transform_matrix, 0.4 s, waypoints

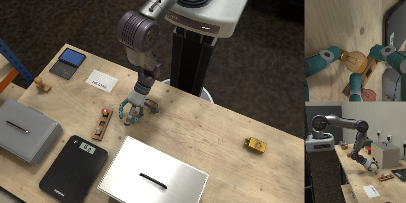R 470 -66 38, 76 -12 -64, 43 -64 64, 39, tips 0 -26 123, 23 13 123, -23 13 123. Camera 731 205 875, -40 -23 -89, -45 89 -3
matrix: 0.487 0.426 0.762 0.470 0.756 -0.642 -0.124 -0.066 0.437 0.637 -0.635 0.038; gripper: 0.039; thumb: 0.000 -0.026 0.123; index: 0.023 0.013 0.123; middle: -0.023 0.013 0.123

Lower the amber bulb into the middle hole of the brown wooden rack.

matrix: 0.487 0.427 0.762 0.471 0.757 -0.642 -0.124 -0.066 0.437 0.637 -0.635 0.036; gripper: 0.035; thumb: 0.000 -0.022 0.123; index: 0.018 0.011 0.123; middle: -0.018 0.010 0.124
